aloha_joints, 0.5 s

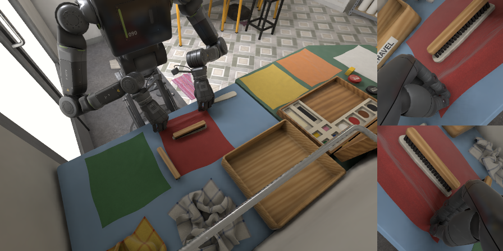R joints 20 29 -44 130 10 -88 40, 372 -91 16, 3 1 -100, 97 26 3, 0, tips 15 37 125, 21 48 125, 4 48 126, -12 47 122, -28 49 110. L joints 19 31 -42 130 11 -86 39, 376 103 15, 3 -1 -100, -97 25 -3, 0, tips 14 -42 125, 21 -49 125, 3 -46 125, -12 -47 121, -28 -49 110. Torso joints 267. Base. Camera 824 -219 663, -50 28 -82, 52 85 -2
[0.338, 0.534, -0.741, 2.269, 0.199, -1.509, 0.684, 0.00, 0.014, -0.042, 0.125, 0.021, -0.049, 0.125, 0.003, -0.046, 0.125, -0.012, -0.047, 0.121, -0.028, -0.049, 0.110, 0.351, 0.510, -0.775, 2.271, 0.177, -1.529, 0.699, 0.00, 0.015, 0.037, 0.125, 0.021, 0.048, 0.125, 0.004, 0.048, 0.126, -0.012, 0.047, 0.122, -0.028, 0.049, 0.110, 0.267, 0.000, 0.000, 0.000]

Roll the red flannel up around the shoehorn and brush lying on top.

[0.340, 0.533, -0.740, 2.262, 0.200, -1.504, 0.683, 0.00, 0.016, -0.054, 0.121, 0.020, -0.042, 0.123, 0.004, -0.044, 0.124, -0.012, -0.048, 0.122, -0.028, -0.049, 0.110, 0.354, 0.509, -0.774, 2.264, 0.180, -1.527, 0.697, 0.00, 0.017, 0.051, 0.120, 0.020, 0.042, 0.123, 0.004, 0.044, 0.125, -0.012, 0.047, 0.122, -0.028, 0.050, 0.109, 0.266, 0.000, 0.000, 0.000]
